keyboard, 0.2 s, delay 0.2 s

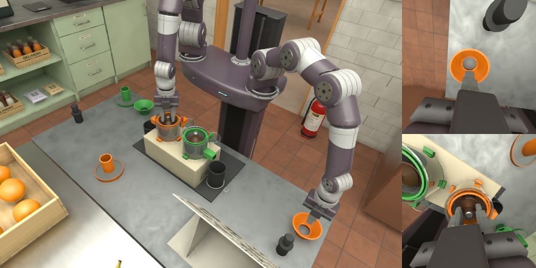R -108 686 826, 1 100 0, -100 1 -3, 32. L 427 819 453, 0 100 0, -78 0 63, 0. Base. Camera 903, 3 68 73, 100 -4 0

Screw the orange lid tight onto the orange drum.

R> a4 r17 s1
